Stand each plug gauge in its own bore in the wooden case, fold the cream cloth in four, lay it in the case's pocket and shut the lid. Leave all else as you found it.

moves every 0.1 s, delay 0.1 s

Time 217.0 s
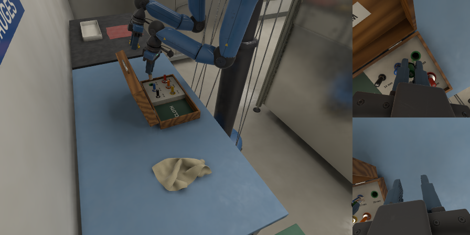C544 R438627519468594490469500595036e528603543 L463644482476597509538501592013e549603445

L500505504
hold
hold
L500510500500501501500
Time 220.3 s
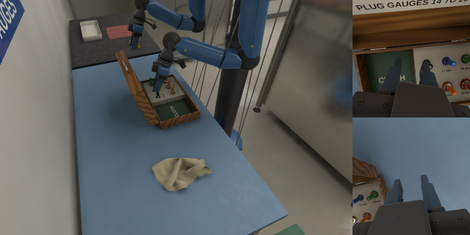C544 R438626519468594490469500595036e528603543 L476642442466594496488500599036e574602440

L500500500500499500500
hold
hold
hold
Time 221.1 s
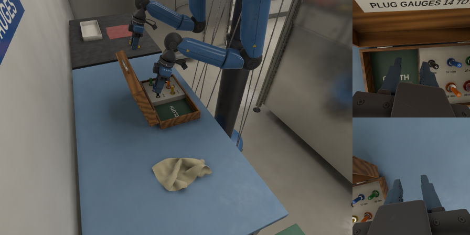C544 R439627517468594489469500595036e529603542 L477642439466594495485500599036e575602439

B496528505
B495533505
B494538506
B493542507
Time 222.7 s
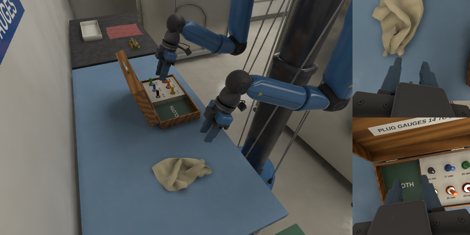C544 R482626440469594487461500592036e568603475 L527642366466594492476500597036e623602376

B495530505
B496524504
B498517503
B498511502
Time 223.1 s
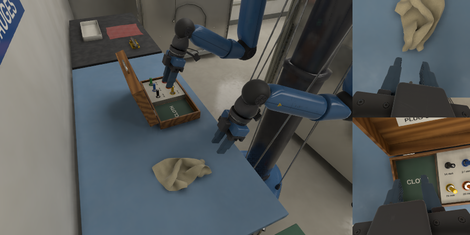C544 R489626428469594486459500591036e576603463 L536642355466594492475500597036e633602365

B499505501
hold
hold
hold
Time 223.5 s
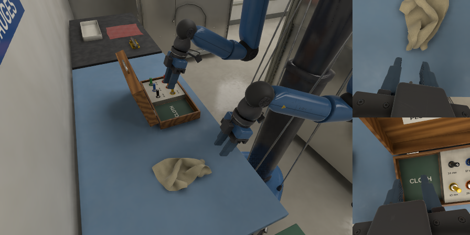C544 R490626427469594486459500591036e577603461 L537642353467594491475500597036e635602363

hold
hold
R509506487499501499484 L495499488505500500484
R518513475497502498500 L488500478510500499500
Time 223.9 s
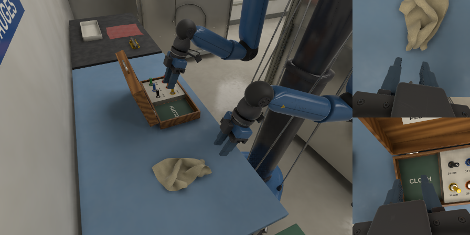C544 R491627426469594486459500591036e577603461 L537642353467594492475499597036e635602363

R523518467496503497500 L482506475513499499500
R526520462495504496500 L477515477515498499500
R527521459494504496500 L475521479516499500500
R527521458494504496500 L476524481516500501500
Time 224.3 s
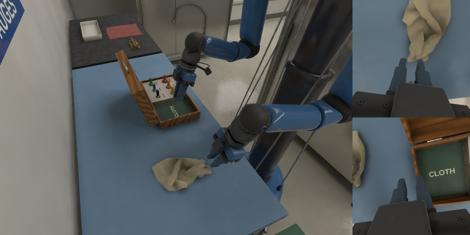C544 R502635411473595482464508593020e580602465 L528646342468594512473478594020e623603363

R528521459494504496500 L477524482516500501500
R528521459494504497500 L478523482516500501500
R529520460493504497500 L480522481516500502500
R529520460493504496500 L481521481516501502500
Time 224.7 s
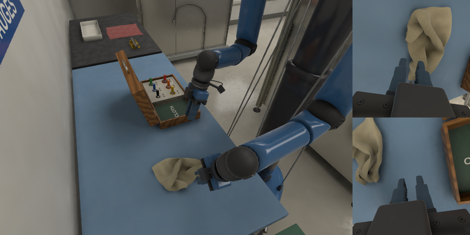C544 R514645393476594476471517594020e577602469 L518657334466587536474455585020e608602356

R529520460494504496500 L484517484513501501500
R530520459494504497500 L488512488510500500500
R529520460493504497500 L494507494
R527520459493504497500 L499502499501500500500
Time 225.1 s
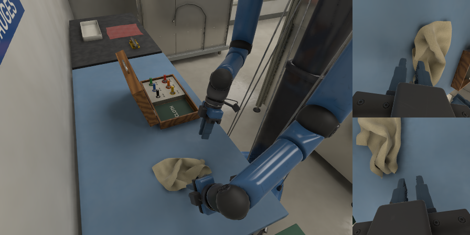C544 R527654375479593469478526594020e572603467 L511664327465578552476439575020e594598344

R525521458493504498500
R521520457492504498500
R515517461493503499500
R508513469495502499500
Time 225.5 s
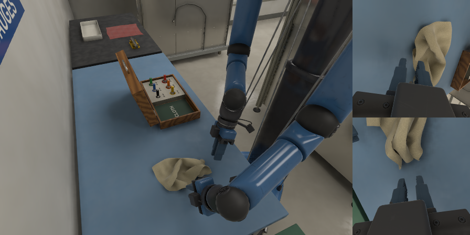C544 R538663357480590461485536592020e568603459 L511664327465578552476439575020e594598343

R504507482497501499500
hold
hold
hold
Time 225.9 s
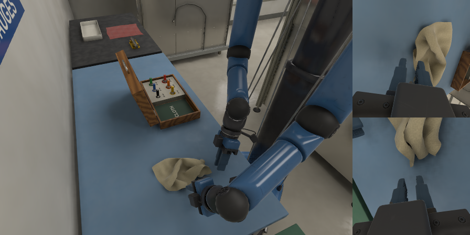C544 R539666351480589459487539591020e567603453 L511664327465578552476439575020e594598343

R500500500
hold
R494503498 L497503503
R484509496 L493508509
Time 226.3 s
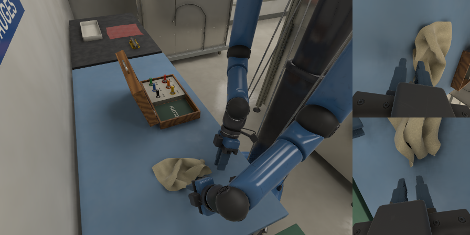C544 R539666351480589459486539591020e567603453 L511664327465578552476439575020e594598343

R480512495 L490511513
R482511496 L491511513
R488507498 L492509510
R495502499 L494507508500499501500
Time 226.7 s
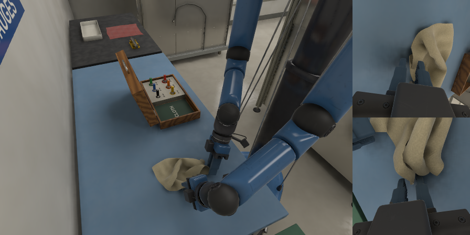C544 R531671349480589459487539591020e565603449 L507669333465578552476439575020e591597344

L496505506
L499502503500500500500
hold
hold
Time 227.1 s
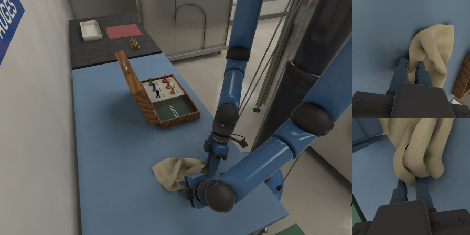C544 R531671349480589459486539591020e565603448 L506671335465578552475439575020e590597344

hold
R500501499500500500492 L500500500500500500492
hold
hold
hold
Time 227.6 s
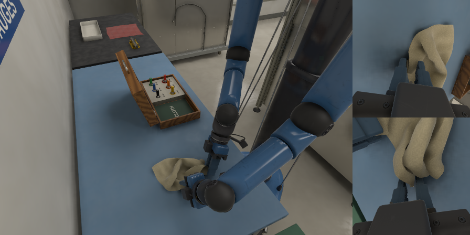C544 R531671349480589459487539591013e565603448 L506671335465578551475439575013e590597344

R500499500499500501495 L500500500500500500495
L500500500
R501500501500500500497 L500500500500500500497
R500500500
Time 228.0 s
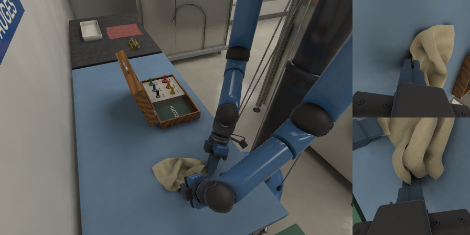C544 R531671348479588458486540591002e565603448 L506671334465578552475439575002e590597344

hold
hold
R500498500 L500498500
R501491501 L499491498
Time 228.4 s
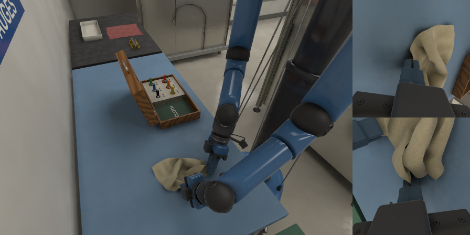C544 R530671348479588458486540591002e565603448 L506671334465578552475439575002e590597344

R502484502 L498484496
R502481503 L498481495
R501482502 L498482495
R500489501 L499488497
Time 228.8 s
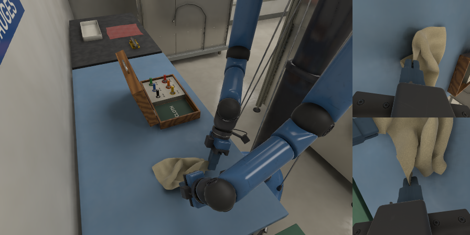C544 R531664349479588458486540591002e565603450 L505664333465578551475439575002e591597344

hold
hold
R500500500
hold
R500498501500499500500 L501498499500498500500
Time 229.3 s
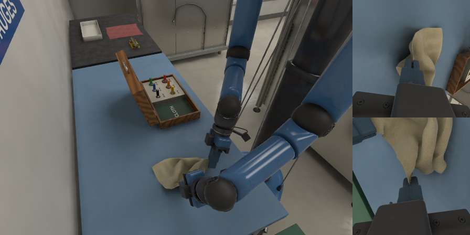C544 R531663349479588458486540591002e566603450 L505662332465578552475439575002e591597344

R498495504501494500500 L502495498500493500500
R497493508502488501500 L504492497500487500500
R496491510502485501500 L506489497500483499500
R496490510502484501500 L507488496500482499500
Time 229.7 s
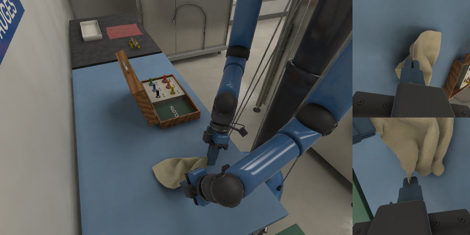C544 R530660352484589458475538589002e566603452 L506659331458578546465439571002e595599346

R496489510503483501500 L507488496500481500500
R495489511503483501500 L507488496500481500500
R495489511503483501500 L506487496500481499500
R495488511503482502500 L506486496500482499500
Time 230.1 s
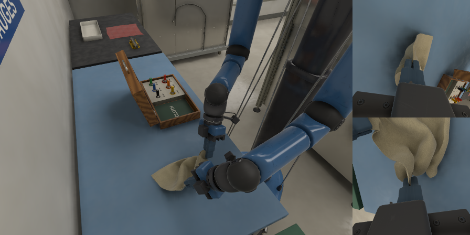C544 R528656357494591458452534581002e566603453 L509654329448579532445440558002e605602353

R495486511503482503500 L508485498500484499500
R494485512504482503500 L509483499500484500500
R493483513505482504500 L509481499501484500500
R493481513505483506500 L509481500501484500500
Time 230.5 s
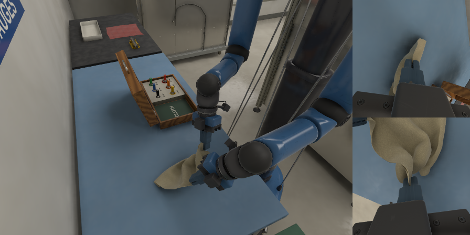C544 R525649362501593462430528566002e565603453 L513647328442579518431441542002e614603359

R493481513505483506500 L509481500501484500500
R493481512505483506500 L509480500501485500500
R492481512505483507500 L509480501501486500500
R492480512505484508500 L509481502501486500500
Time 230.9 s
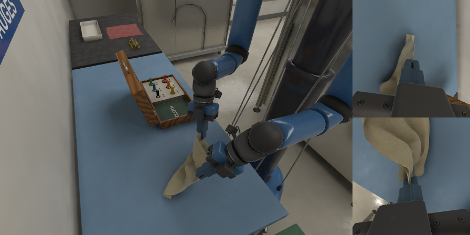C544 R522641367501595469413516546002e564603451 L517638328439579504423440523002e621603363

R493480511505484509500 L509481502501487501500
R493480510505484509500 L509481503501487500500
R492479510505485510500 L509480503501487500500
R492480510505485510500 L509481503502488499500
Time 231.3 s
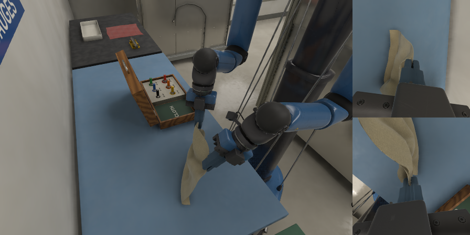C544 R518631372494597475403500524002e563603450 L521629329439579493420440506002e626603366

R493482509505485511500 L509483503503488498500
R493483508505486512500 L508485503503489496500
R493484508505487512500 L507486502503491496500
R493485507505488513500 L506487503504491496500
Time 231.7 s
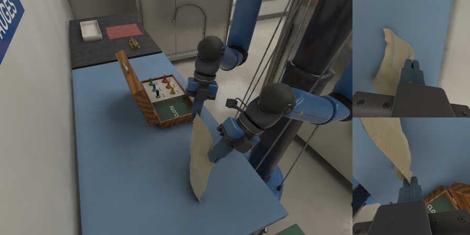C544 R515623376482596480402482501002e563603449 L525621331444582486419443490002e627603365

R494485506505488513500 L506488503504491496500
R494485506506488513500 L507487503503492496500
R494485506506488513500 L507487503503492496500
R494486505505488512500 L506488503503492496500
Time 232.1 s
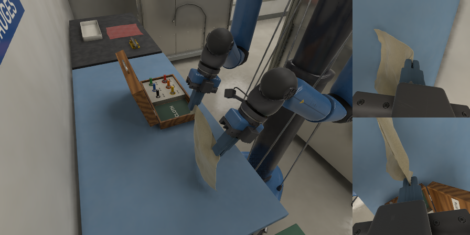C544 R512617379467593483409464481002e564603450 L528616332451586484418448476002e624603364

R495487504504490511500 L505490503503493497500
R496491504503493508500 L503493502502495498500
R498496502 L502496500
R500499500500499501500 L501499500500499499500
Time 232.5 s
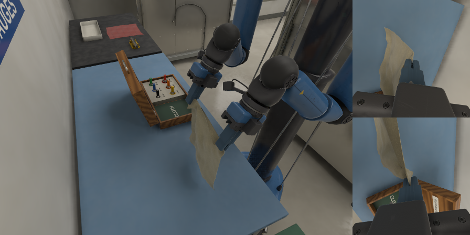C544 R510612381457588483418453467002e565603452 L530612333456588482418453467002e620603363

L500500500
hold
R500499500
hold
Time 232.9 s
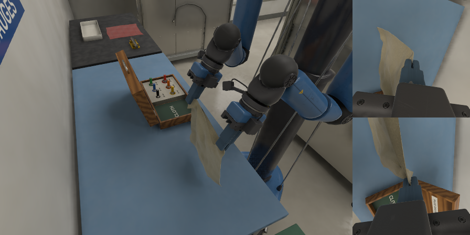C544 R510612381456588482418453467002e565603452 L530612333457588482418453466002e620603362

R494505498 L494505498
R483514494501500499500 L483514493501500499500
R474520490501500497500 L474520489501500498500
R468522487501500497500 L468522487501500497500
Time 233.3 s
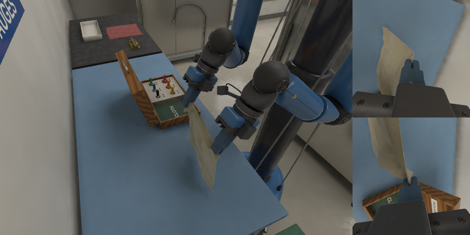C544 R506616379457589483418454467002e564603451 L525616331458589483418454466002e617603362

R464522486501500498500 L464521485501500497500
R463519486501499498500 L463519485501500497500
R464518486501499497500 L464518486501500497500
R465519486501500497500 L466519487501500497500
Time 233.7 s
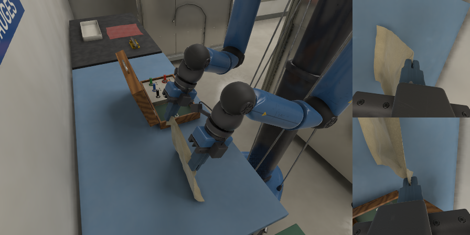C544 R490625372462591485416459465002e557602443 L509625324462591485416459465002e604602357

R466521487501500497500 L467521487501500497500
R466523487501500497500 L466523487502500497500
R467524487501500496500 L467524487502500497500
R467525487501500496500 L467525486501500496500
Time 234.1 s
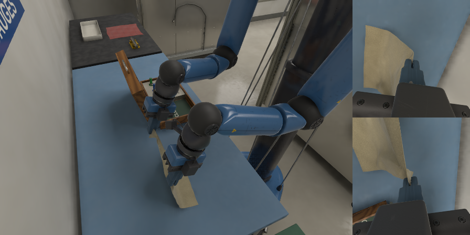C544 R474635366467593487414464465002e547598434 L494635318467594487414465464002e589598352

R467525487501500496500 L467525487501500496500
R467524487502500496500 L468524487502500496500
R469522488502500496500 L470523488502500497500
R472520489 L472520488501500498500
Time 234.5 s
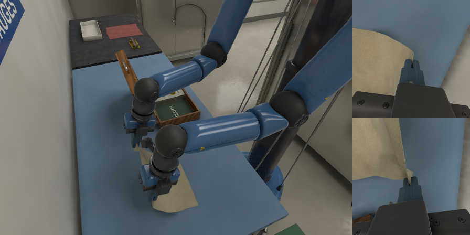C544 R460647360473596490411471464002e534591424 L479647312473596489411471464002e572589346

R474518489 L473518489500500500500
R474514490497500507500 L474514490497500507500
R475510490494500514500 L476510490494500514500
R480506492494499516500 L480506492493500516500
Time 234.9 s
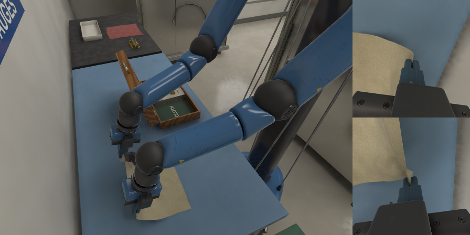C544 R447655356468594487413466465002e524581416 L467655307468594487413466464002e559577341

R484503493495499514500 L484503494494500514500
R491502496496500508500 L491502497497500508500
L497501499
R499500500500500501500
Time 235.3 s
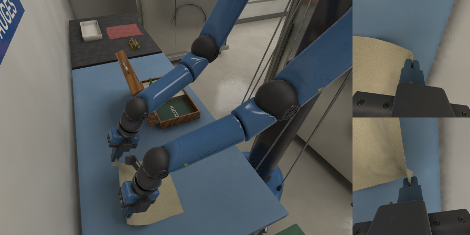C544 R442656353454587481420450467002e525582417 L462656305454587481420450467002e559578341

hold
R501499500
hold
R502499500 L502499500
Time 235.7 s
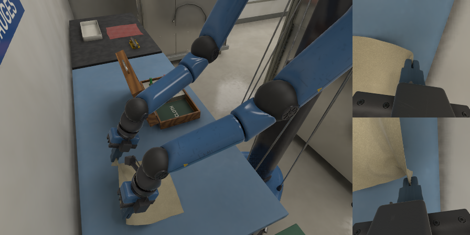C544 R442656353454587481420450467002e525582417 L461656305454587481420450467002e559578341

R508497501501501495500 L507497501502501495500
R514494503503502490500 L512494502504502489500
R518492504505502488500 L516491503505502486500
R520492504505502486500 L519491503505503484500
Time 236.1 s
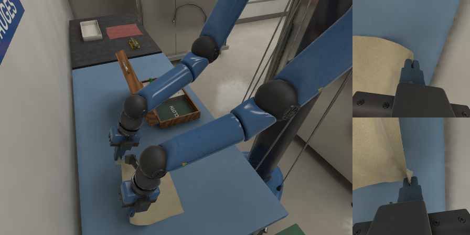C544 R446654354462591485415459467002e525582417 L465654306463592486414460467002e559577340

R521492505505502486500 L521493504506503483500
R522493505505503485500 L522495505506503484500
R526495506505503485500 L524496506505502486500
R530498508505502486500 L527499507504501488500
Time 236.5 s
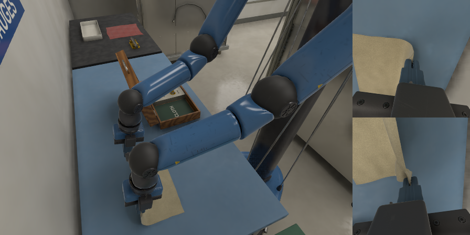C544 R456651356482598493407481469002e524580415 L474652308485599495406484469002e555573338

R534505511504501489500 L531507509503500491500
R537512512503500492500 L534513511502500493500
R537518512502500494500 L534518512501500495500
R534521511501500496500 L531520511501500497500
